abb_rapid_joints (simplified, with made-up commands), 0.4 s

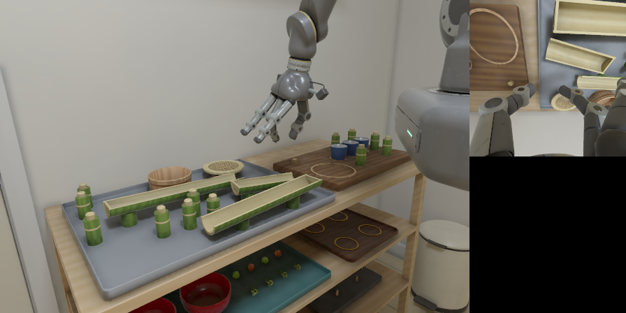R joints 66 26 20 124 -15 23 -102, 402 -349 158, 20 -8 -98, 56 82 5, 44, tips 0 -35 175, 30 125 157, 0 32 178, -30 122 160. Torso joints 844. Base. Camera 240 514 355, 33 -90 -29, -94 -33 -4
MoveAbsJ [66.4,26.1,20.1,124.2,-14.8,23.4,-102.2], v10, fine, tool0;
g_MoveTo 43.7;
Set_thumb [0.0,-34.5,175.4];
Set_index [30.3,124.5,156.9];
Set_middle [0.0,32.5,177.7];
Set_ring [-30.3,121.6,159.7];
Set_torso [843.7];
Set_base [0.0,0.0,0.0];

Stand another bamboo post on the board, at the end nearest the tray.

MoveAbsJ [49.6,27.3,15.6,121.1,-17.0,24.0,-88.0], v300, fine, tool0;
g_MoveTo 43.9;
Set_thumb [0.0,-34.7,175.3];
Set_index [30.3,124.6,156.9];
Set_middle [0.0,32.6,177.7];
Set_ring [-30.3,125.6,155.8];
